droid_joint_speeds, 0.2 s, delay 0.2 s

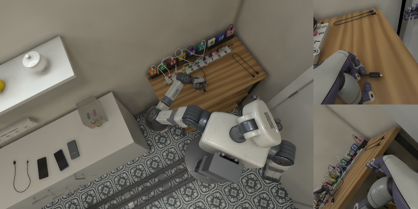R joints -14 16 -6 95 116 -49 -15, 416 -86 842, -3 100 2, 100 3 1, 96, tips 15 -12 123, 21 106 124, 4 106 125, -13 107 122, -28 104 102. L joints -12 42 5 113 76 -69 -12, 396 268 837, -21 -38 -90, -88 47 0, 10, tips 17 -29 107, 17 -65 108, 7 -43 74, -10 -40 66, -21 -39 60. Torso joints 722. Base. Camera -201 157 2256, 23 25 -94, 42 -90 -13

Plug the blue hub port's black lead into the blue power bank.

[0.00, 0.00, 0.00, 0.00, 0.00, 0.00, 0.00, 0.00, 0.000, 0.000, 0.000, 0.000, 0.000, 0.000, 0.000, 0.000, 0.000, 0.000, 0.000, 0.000, 0.000, 0.000, 0.000, 0.39, 0.03, -0.40, -0.19, 0.07, -0.31, -0.25, 0.89, 0.000, 0.000, 0.000, 0.000, 0.000, 0.000, 0.000, 0.000, 0.000, 0.000, 0.000, 0.000, 0.000, 0.000, 0.000, 0.000, 0.000, 0.000, 0.00]
